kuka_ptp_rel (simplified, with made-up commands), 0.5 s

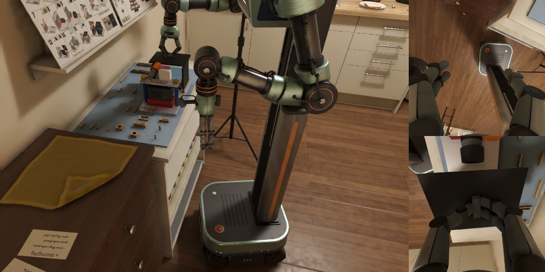R joints -14 44 113 40 -90 32, 366 -399 197, 5 -3 -100, 96 -27 6, 7, tips 0 -13 144, 12 12 146, -12 12 146. L joints -28 8 139 7 -110 96, 252 251 222, 0 0 -100, 0 -100 0, 100, tips 0 60 146, 12 -58 147, -12 -58 147. Torso joints 900. Base. Camera 330 958 789, -8 -77 -63, -100 9 2

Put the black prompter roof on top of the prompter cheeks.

R: PTP_REL {A1 -0.02, A2 -2.60, A3 -1.86, A4 -2.66, A5 1.17, A6 -1.92}
R: GRIP(0.0)
L: GRIP(100.4)
